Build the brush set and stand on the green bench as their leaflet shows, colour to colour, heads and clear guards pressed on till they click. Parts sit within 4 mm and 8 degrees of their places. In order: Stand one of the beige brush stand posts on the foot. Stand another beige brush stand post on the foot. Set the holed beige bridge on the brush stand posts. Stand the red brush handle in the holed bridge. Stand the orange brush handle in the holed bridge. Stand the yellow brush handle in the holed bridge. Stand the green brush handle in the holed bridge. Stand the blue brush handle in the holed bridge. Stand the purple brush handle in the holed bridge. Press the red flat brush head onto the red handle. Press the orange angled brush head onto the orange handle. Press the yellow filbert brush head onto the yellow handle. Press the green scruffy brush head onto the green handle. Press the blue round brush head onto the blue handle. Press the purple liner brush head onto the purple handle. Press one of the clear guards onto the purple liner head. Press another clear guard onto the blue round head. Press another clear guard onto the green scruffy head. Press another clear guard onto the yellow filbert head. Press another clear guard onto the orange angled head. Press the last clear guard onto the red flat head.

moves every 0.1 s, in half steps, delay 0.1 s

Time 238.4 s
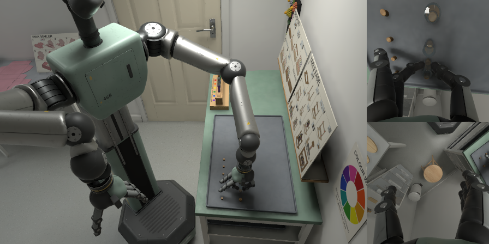C545 R434670343501600500571500570126t500425645i523574647m500574647r477574647e361581352 L530767415494600501599506486011t500515644i523416643m500486645r477413641e527655477

L499462506
L496438518
L495424534
L495436562
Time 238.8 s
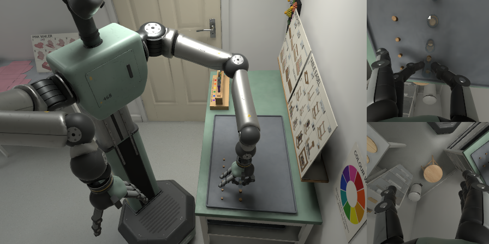C545 R434671343501600500571500570126t500425645i523574647m500574647r477574647e361581352 L529755419495600501599505486011t500515644i523417644m500486645r477413641e532649484

L494458588
L493480604
L493492606
L491494608
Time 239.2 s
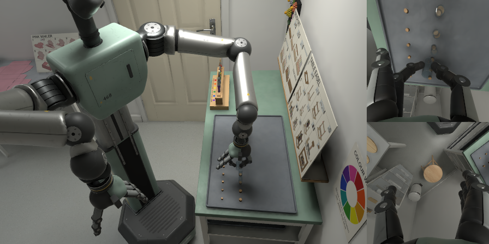C545 R434670344501600500571500570126t500425645i523574647m500574647r477574647e361581352 L528750440495600500599505486011t500515644i523417644m500486645r477413641e536645505

L491490606
L491488604e494478592
L491488606
L491484604
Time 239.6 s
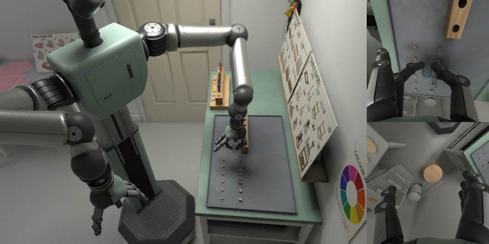C545 R434670343501600500571500570126t500425645i523574647m500574647r477574647e361581352 L527747463495600500599505486011t500515644i523417644m500486645r477413641e535641527

L491482604
L491480604
L491480604
L491478602
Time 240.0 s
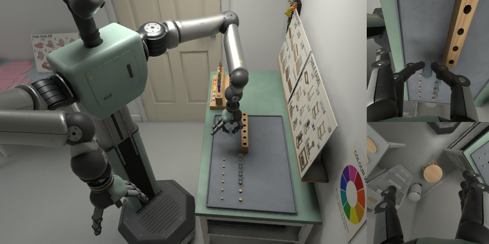C545 R434670344501600500571500570126t500425645i523574647m500574647r477574647e361581352 L525743486494600500599506486011t500515644i523417644m500486645r477413641e527636550

L491474604
L491472602
L491470600
L491468602
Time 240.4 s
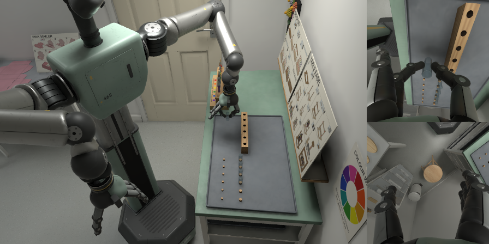C545 R434670344501600500571500570126t500425645i523574647m500574647r477574647e361581352 L524738508494600500599506486011t500515644i523417644m500486645r477413642e512630570

L489466601
L489464599e412480563
L489464597
L491464598
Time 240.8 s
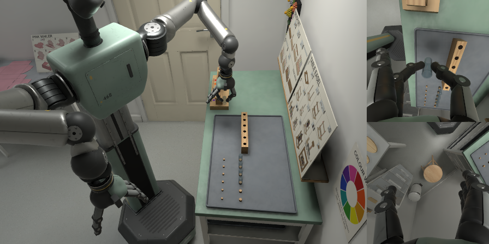C545 R434670344501600500571500570126t500425645i523574647m500574647r477574647e361581352 L523730530494600500599506486011t500515644i523417644m500486645r477413642e492625585

L491460600
L489458597e426454524
L490456595e428454518
L492454594e437450511
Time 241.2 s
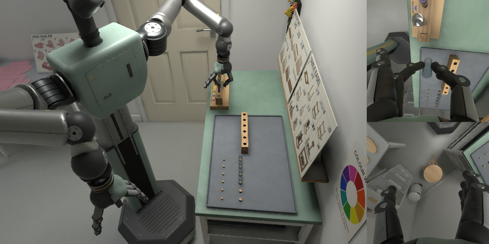C545 R434670344501600500571500570126t500425645i523574647m500574647r477574647e362581352 L521721552494600500599506486011t500515644i523417644m500486645r477413642e473616591

L492454590e450448502
L492470594e456458500
L492492590502500498500e464480501
L492512566
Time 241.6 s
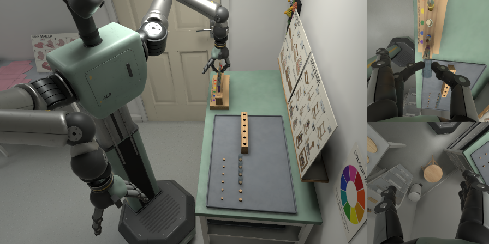C545 R434670344501600500571500570126t500425645i523574647m500574647r477574647e362581352 L520715571494600500599506486011t500515644i523417644m500486645r477413642e463607592

L495520538
L497514516
hold
hold
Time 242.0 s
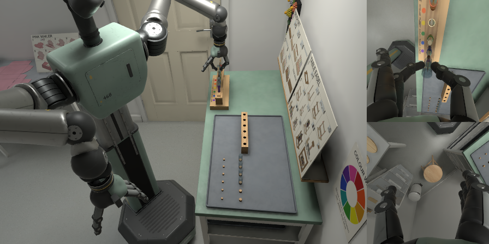C545 R434670344500600500571500570126t500425645i523574647m500574647r477574647e362581352 L520719577495600501599505486011t500515644i523417644m500486645r477413642e463608592

hold
hold
hold
L496498500
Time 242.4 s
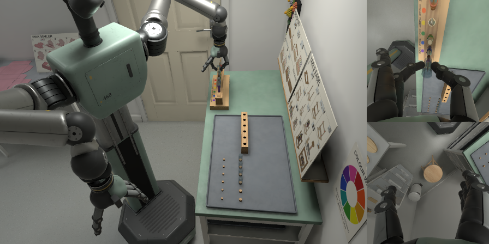C545 R434670344501600500571500570126t500425645i523574647m500574647r477574647e362581352 L520718576495600501599505486011t500515644i523417644m500486645r477413642e463608592

hold
L496498498
hold
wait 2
L496506500
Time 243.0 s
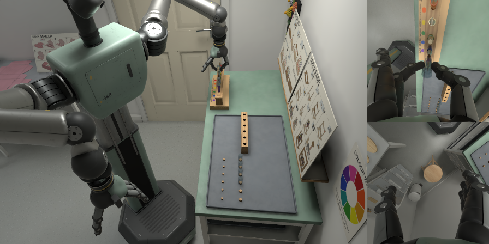C545 R434670344501600500571500570126t500425645i523574647m500574647r477574647e362581352 L520718576495600501599505486011t500515644i523417644m500486645r477413642e463608592

L498512500500500498500
L498514500
L498516500
L498522500
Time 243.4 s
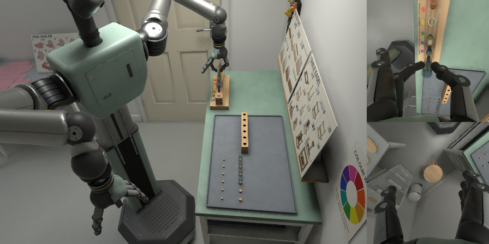C545 R434670344501600500571500570126t500425645i523574647m500574647r477574647e362581352 L520721576495600501599505486011t500515644i523417644m500486645r477413642e464609592

L498526500
L496530500
L496528500
L498522500
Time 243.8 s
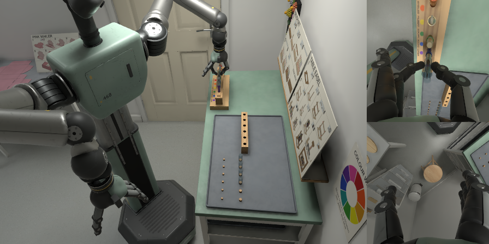C545 R434670344501600500571500570126t500425645i523574647m500574647r477574647e362581352 L520728576495600501599505486011t500515644i523417644m500486645r477413642e466611592

L496516500e504514502
L496514500
L496514500
L498514500
